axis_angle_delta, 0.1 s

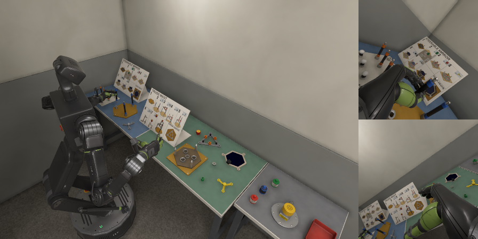R 275 -380 377, 23 92 -31, 97 -25 0, 96, tips 15 -12 123, 21 106 124, 4 106 125, -13 107 122, -28 104 102. L 400 475 152, 96 -16 -23, -17 -99 1, 10, tips 16 -33 124, 24 -58 126, 7 -58 125, -10 -42 59, -22 -41 53. Base. Camera -64 -1099 1141, 46 63 -63, 82 -57 4

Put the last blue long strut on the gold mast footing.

right position: 0.0 0.0 0.0; rotation: 0.33 0.94 -0.12 0.1; thumb: 0.0 0.0 0.0; index: 0.0 0.0 0.0; ring: 0.0 0.0 0.0
left position: -1.7 -0.4 -0.1; rotation: -0.06 -0.74 -0.67 8.2; gripper: 0.0; thumb: 0.0 -0.6 -0.2; index: -0.1 0.3 -0.1; middle: 0.0 0.2 -0.1; ring: 0.0 0.1 0.1; little: 0.0 0.0 0.0
base: 0.0 0.0 0.0
